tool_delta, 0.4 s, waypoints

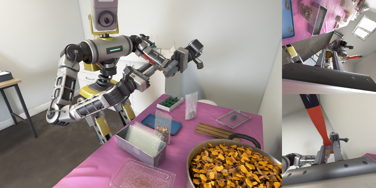R 43 183 666, 73 -36 58, 67 25 -70, 25. L 112 227 706, -72 43 -54, -16 -87 -48, 23. Base. Camera 520, -1 42 91, 100 4 0

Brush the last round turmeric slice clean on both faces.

R475526509500501500490 L500500500499500500499 B500500500
